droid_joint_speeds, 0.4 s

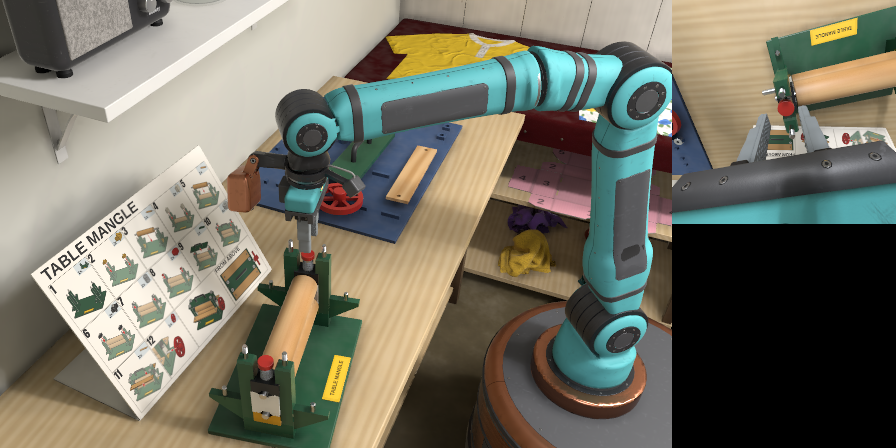R joints -33 8 87 0 85 26, 632 369 211, 0 0 -100, -12 99 0, 37. Base. Camera 299 1205 934, 25 -75 -61, -94 -33 1

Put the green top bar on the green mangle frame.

[0.26, -0.12, 0.11, 0.02, 0.01, 0.14, 0.67, 0.000, 0.000, 0.000]
